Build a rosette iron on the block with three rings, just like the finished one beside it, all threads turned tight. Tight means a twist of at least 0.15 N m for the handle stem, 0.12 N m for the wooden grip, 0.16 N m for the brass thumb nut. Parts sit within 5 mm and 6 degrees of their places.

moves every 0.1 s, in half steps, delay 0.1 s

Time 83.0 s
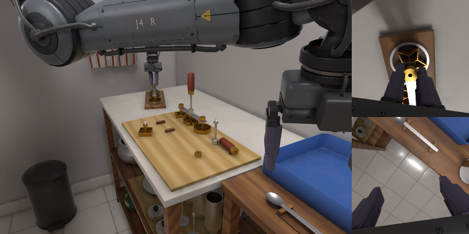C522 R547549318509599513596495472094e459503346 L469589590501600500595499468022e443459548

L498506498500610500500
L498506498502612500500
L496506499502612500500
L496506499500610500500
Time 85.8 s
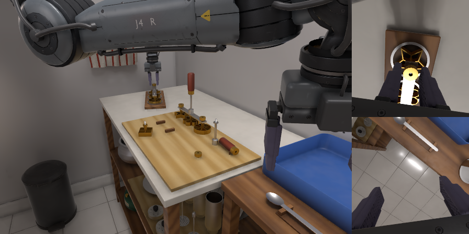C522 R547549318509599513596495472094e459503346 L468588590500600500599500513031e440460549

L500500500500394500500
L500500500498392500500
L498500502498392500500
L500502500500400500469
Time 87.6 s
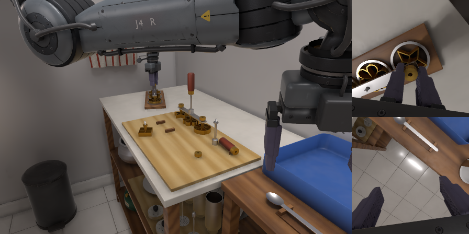C522 R547549318509599513596495472094e459503346 L469588590500600500561500579023e439463547

L500508498500604500500
L500508498502606500500
L500508498502606500500e514490500
L500508498500606500500
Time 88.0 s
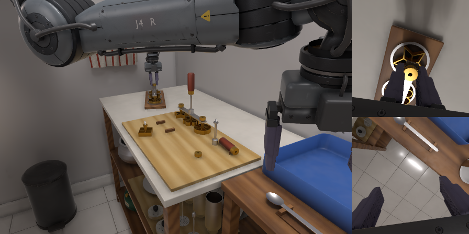C522 R547549318509599513596495472094e459503346 L469589590500600500600500502023e441460548

L500508498500606500500
L500508498500604500500
L498508498500604500500
L498508498502606500500
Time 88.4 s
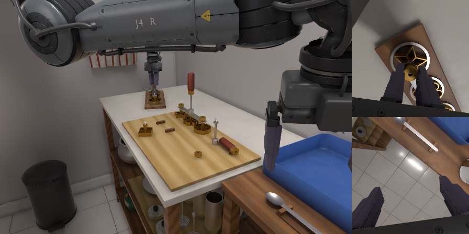C522 R547549318509599513596495472094e459503346 L469589590500600500578500438023e443459548

L498508498502606500500
L498508498500604500500
L498508498500606500500
L498506498500606500500
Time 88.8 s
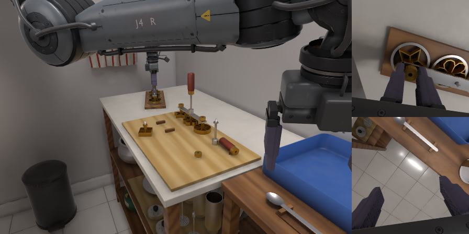C522 R547549318509599513596495472094e459503346 L469589590500600500501500400022e446457548

L498506498500598500500
L498506498500562500500
L498506498500524500500
hold
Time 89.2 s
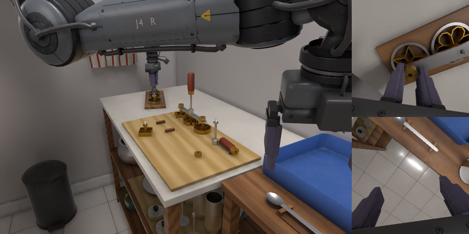C522 R547549318509599513596495472094e459503346 L469589590501600500450500414023e447457548

hold
L500504498500504502516
hold
hold
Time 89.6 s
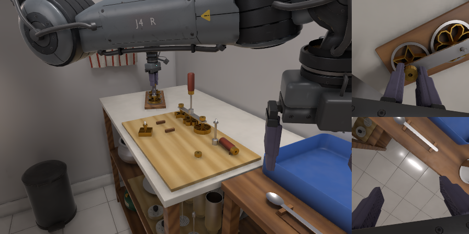C522 R547549318509599513596495472094e459503346 L469589590500600500448500415022e448457548

hold
hold
hold
hold
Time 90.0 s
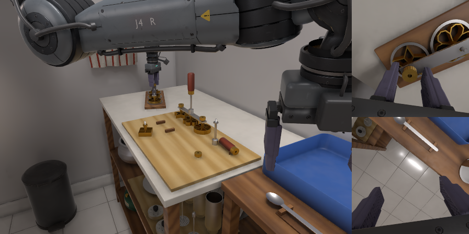C522 R547549318509599513596495472094e459503346 L469589590500600500447500415038e448457548

hold
L499470494500470498500
L502442486500440498500
L510446456499434494500
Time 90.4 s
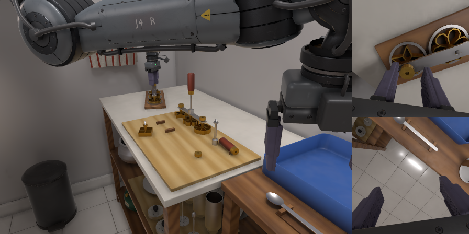C522 R547549318509599513596495472094e459503346 L469585589501600500461500408038e447454549

L521470412496438488503
L525490387496446486500
L527502383496456484500
L527506383493460483500
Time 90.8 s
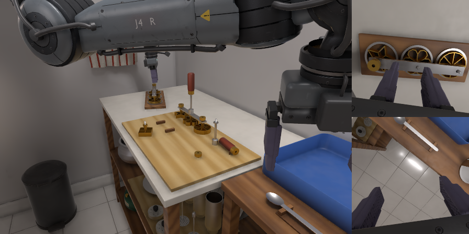C522 R547549318509599513596495472094e459503346 L473579569510600500504500400038e437442555

L525506381491458483500
L527506381492458485500
L527506383492460485500
L527506383489462483500
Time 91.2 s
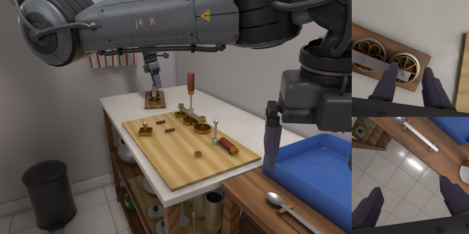C522 R547549318509599513596495472094e459503346 L479580543522598500535492407041e436442555

L525506383487462484500
L525506381485460484500
L525506381485460484503
L527504383486462486500e535548477
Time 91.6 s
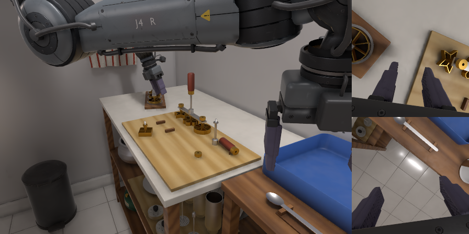C522 R547549318509599513596495472094e459503346 L484582517534594499559478423041e439449553

L529504382484464488500
L531504384483464492500
L527508385483462496500
L531506386484462498500
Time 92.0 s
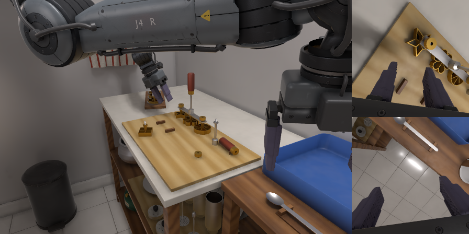C522 R547549318509599513596495472094e459503346 L490583491541591498577465446044e447461547

L533506386482462501500
L536508387482462505500
L538508387485464510500
L540506387486464514500e531564421
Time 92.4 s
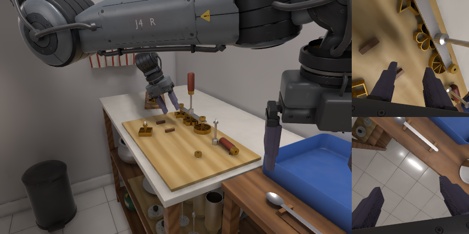C522 R547549318509599513596495472094e459503346 L498584465539592499589461476044e454475535

L540506389486462516500e525566409
L542508391487460520500e518570394
L543508392489460524500e518568378
L543508392492460527500
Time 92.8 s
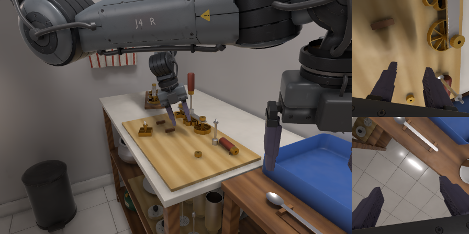C522 R547549318509599513596495472094e459503346 L508586437525597499596476511044e460494507

L543506396494460529500
L538504405496464527500
L530504419497472521500
L522504442498480516500
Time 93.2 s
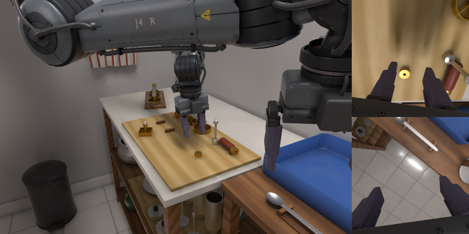C522 R547549318509599513596495472094e459503346 L517587416505600500593496537044e467498477

L515502463500486510500
L508500483501492504500
hold
hold
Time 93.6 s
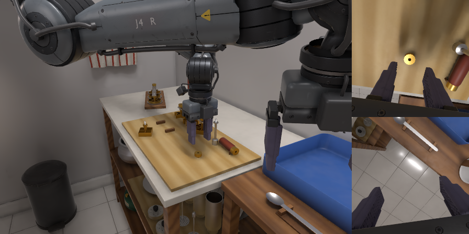C522 R547549318509599513596495472094e459503346 L518588411500600500590500544044e470496469

L502500502
L500504500
L498522500
L494542503
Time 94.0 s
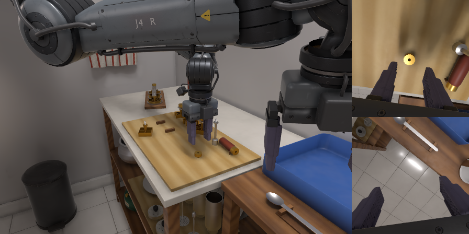C522 R547549318509599513596495472094e459503346 L518589411500600500590500544044e470496469

L494550503
L498546502
L500534500
L500524500500500500460
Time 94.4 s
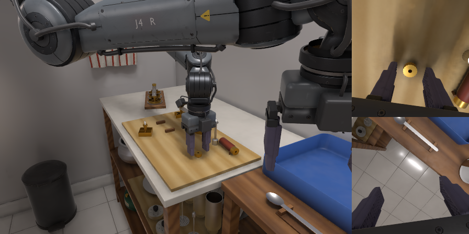C522 R547549318509599513596495472094e459503346 L518599412500600500590500544044e470496466

L498514500500500500460
L500506500500500500460
hold
L500500500500500500464
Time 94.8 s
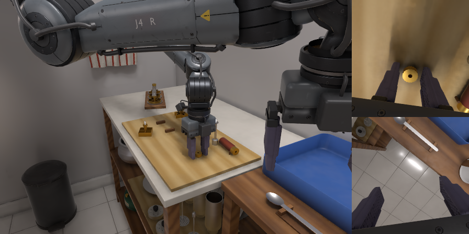C522 R547549318509599513596495472094e459503346 L517602412500600500590500544029e471495463

hold
hold
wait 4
L500478500500480500500
L499454504500456498500
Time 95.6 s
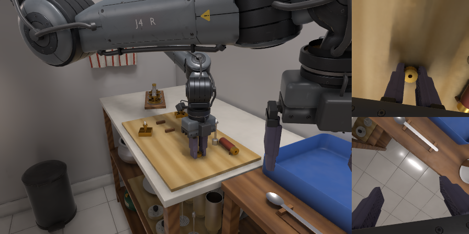C522 R547549318509599513596495472094e459503346 L517602412500600500590500544022e471495463

L492448527499442492500
L486450557498436486500
L479462586495438479500
L473478605494444473500
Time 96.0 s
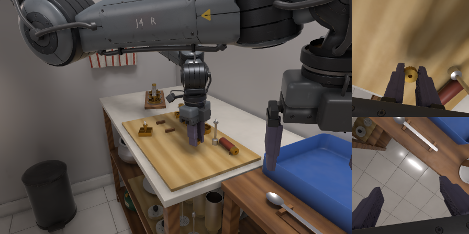C522 R547549318509599513596495472094e459503346 L516590420508600500560495580022e455504483

L467486614492450471500e422490643
L465486615488452472500e430472640
L466484612486452476500e432462624
L464486613485452480500e433456605
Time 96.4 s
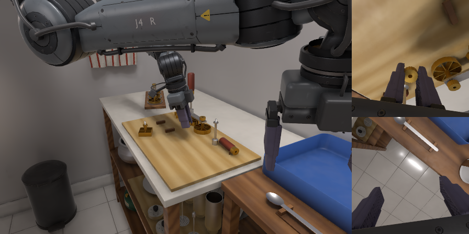C522 R547549318509599513596495472094e459503346 L509586445529596499524493597022e439499512

L464486613482454487500e433452591
L464486613482454491500e435450579
L464486613483454494500e437448568
L464488611481456497500e444444561
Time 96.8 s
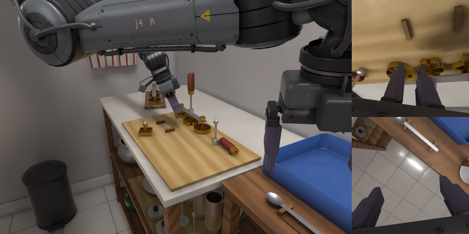C522 R547549318509599513596495472094e459503346 L502583467537593499492504600022e428491527

L462488613482456503500e454440555
L460488613483454507500e463436550
L460490611482454513500e475436546
L458490611482454517500e486436543
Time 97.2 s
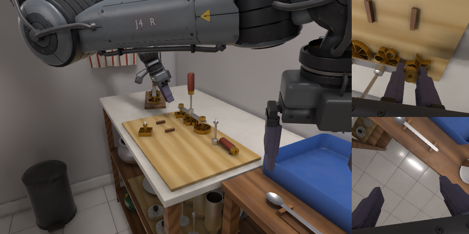C522 R547549318509599513596495472094e459503346 L493580492537593499459517589022e417477540

L458488613487452520500e495438537
L456488614489452524500e505442532
L454490612490450526500
L456490612492450526500
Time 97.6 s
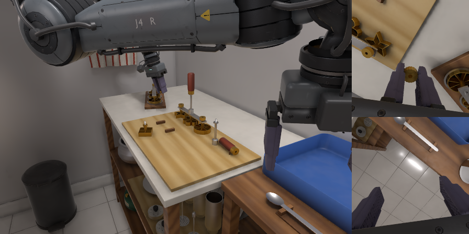C522 R547549318509599513596495472094e459503346 L483577520520598500424516563022e416461550

L457488608494454525500
L462492597497458523500
L472512571500468516500
L482534541500480510500
